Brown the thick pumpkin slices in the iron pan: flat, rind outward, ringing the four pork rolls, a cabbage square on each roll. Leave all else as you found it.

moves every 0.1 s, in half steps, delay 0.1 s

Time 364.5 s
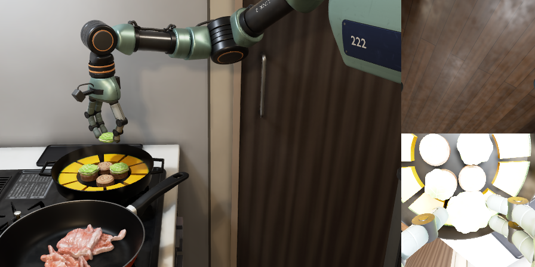C524 R438619521500600500424500565039t500472645i512526646m488528646e512569549 L608732373496599487589509544126t500575645i512426647m488426647e632600399

R504502500500572500500
R502502500500572500500
R504508498500552500500
R504512496500530502500
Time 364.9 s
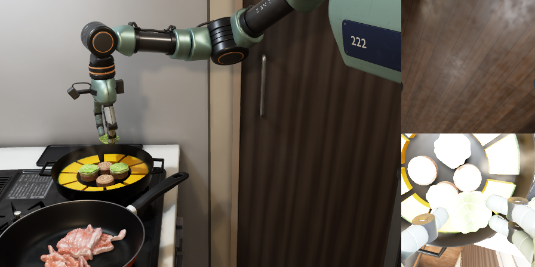C524 R438620520500600500466500594039t500472645i512526646m488528646e512570549 L608732373496599487589510544126t500575645i512426647m488426647e632600399

R504508498500512502500
R504500498500504500500
hold
hold
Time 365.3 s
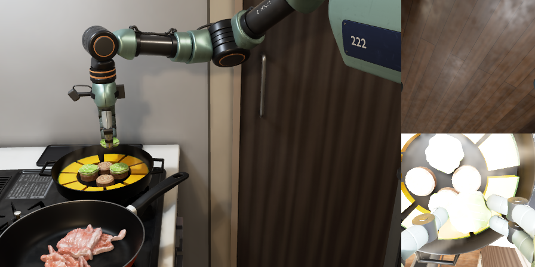C524 R439622520500600500480500598039t500472645i512526646m488528646e513571548 L608732373496599487589510544126t500575645i512426647m488426647e632600399

hold
hold
hold
R494512498
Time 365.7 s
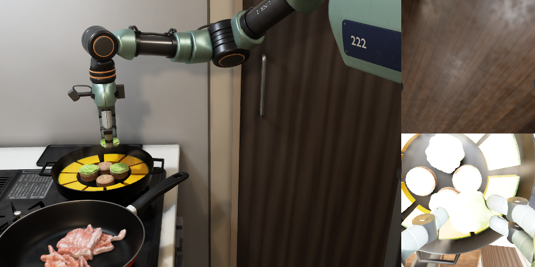C524 R439622520500600500480500598039t500472645i512526646m488528646e512571548 L608732373496599487589510544126t500575645i512426647m488426647e632600399

R488528495
R485538491
R485540493502500502500
R492538497
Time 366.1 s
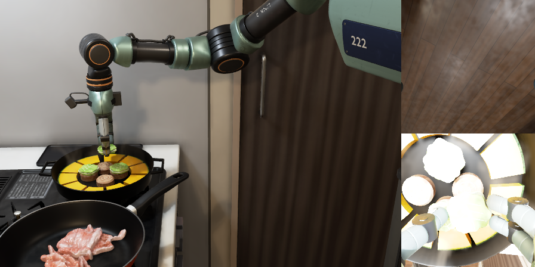C524 R436627519500600500480501598039t500472645i512526646m488528646e511574543 L608732373496599487589510544126t500575645i512426647m488426647e632600399

R500530498
R504520500
R502510502t500502500m500498500
R502504500t500501500i500499500m500499500
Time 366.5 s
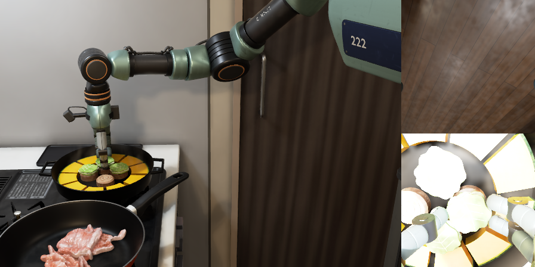C524 R435635518500600500480500598039t500472645i512526646m488528646e512577539 L608732373496599487589510544126t500575645i512426647m488426647e632600399

Rt500499500i500501500m500501500
Rt500498500i500503500m500502500
Rt500497500i500503500m500503500
Rt500498500
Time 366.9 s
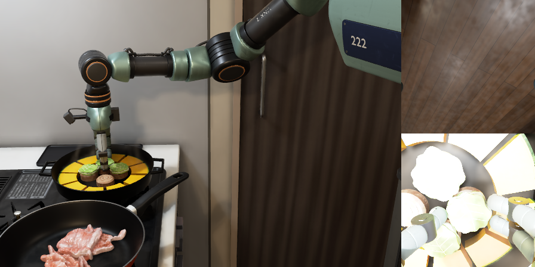C524 R435635519500600501480499598041t500470646i512527647m488530647e512577539 L608732373496599487589509544126t500575645i512426647m488426647e632600399

Ri500502500m500501500
R502496500i500502500
Rm500499500
hold
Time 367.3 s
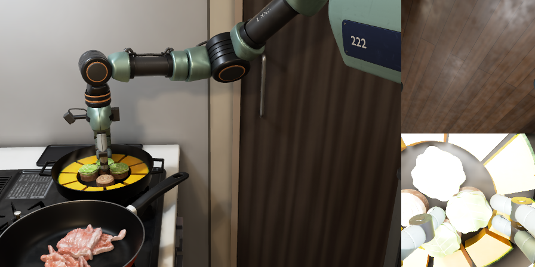C524 R435635519500600500480499598045t500468646i512530647m488531647e512577539 L608732373496599487589510544126t500575645i512426647m488426647e632600399

hold
hold
hold
R502490500
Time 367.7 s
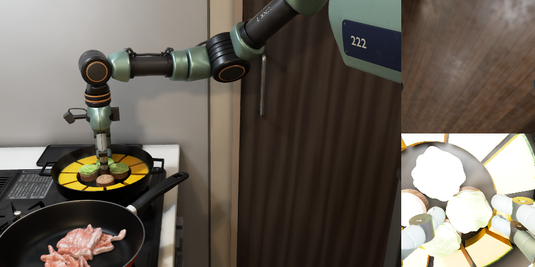C524 R435635518500600500480499598045t500468646i512531647m488531647e512577539 L608732373496599487589510544126t500575645i512426647m488426647e632600399

R504480500498500500500
R504462500
R502450506500496498500t500499500m500501500
R504444530500478496500
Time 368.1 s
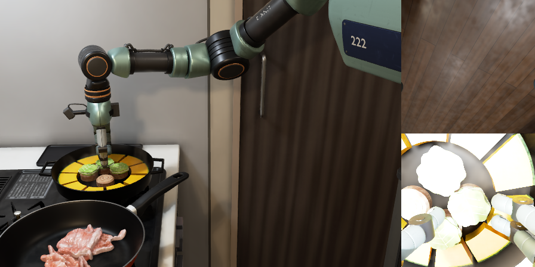C524 R435631519500600500480500598045t500468646i512531647m488531647e511576541 L608732373496599487589510544126t500575645i512426647m488426647e632600399

R505448560500456496500
R508466592500438494500
R510488616497430492500
R510504622496432496500
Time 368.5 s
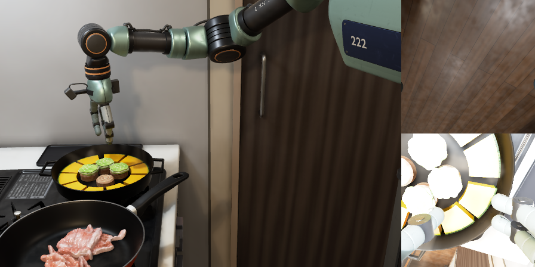C524 R435621531503600500452501588046t500468646i512531647m488531647e511567550 L608732373496599487589510544126t500575645i512426647m488426647e632600399

R510518616496434500500
R512546597498432504500
R514570569499436508500
R515566539501454508500
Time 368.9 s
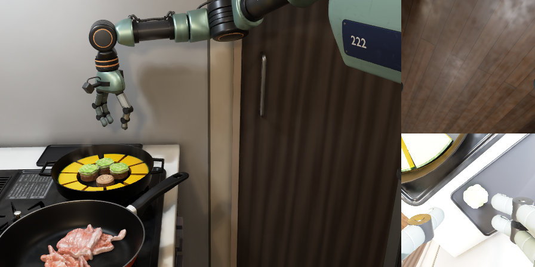C524 R437627555504600499415504553046t500468646i512531647m488531647e513558560 L608732373496599487589510544126t500575645i512426647m488426647e632600399

R513548515500474506500
R508524503
R504506500
R502498498502500500500
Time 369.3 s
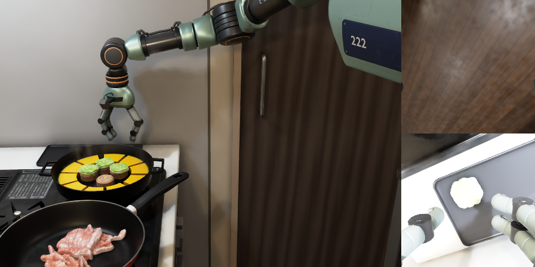C524 R439638561500600499405500532046t500468646i512531647m488531647e516561560 L608732373496599487589510544126t500575645i512426647m488426647e632600399

hold
hold
hold
hold
